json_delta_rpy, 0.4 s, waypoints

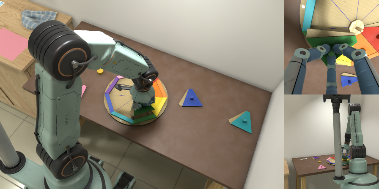R 309 -94 80, 7 8 -99, 98 -18 6, 8, tips 0 -12 146, 9 6 147, -11 6 146. Base. Camera -188 -351 1025, 48 24 -84, 45 -89 0

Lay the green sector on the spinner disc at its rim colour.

{"arm": {"position": {"x": 1.2, "y": 6.2, "z": -26.4}, "rotation": {"roll": 0.5, "pitch": 0.1, "yaw": -1.5}, "grip": 0.00, "thumb": {"thumb_x": 0.0, "thumb_y": 7.2, "thumb_z": -3.3}, "index": {"index_x": -10.2, "index_y": -5.3, "index_z": -5.3}, "middle": {"middle_x": 9.3, "middle_y": -5.3, "middle_z": -5.0}}, "base": {"forward": 0.1, "left": 0.0, "turn_left": 0.0}}
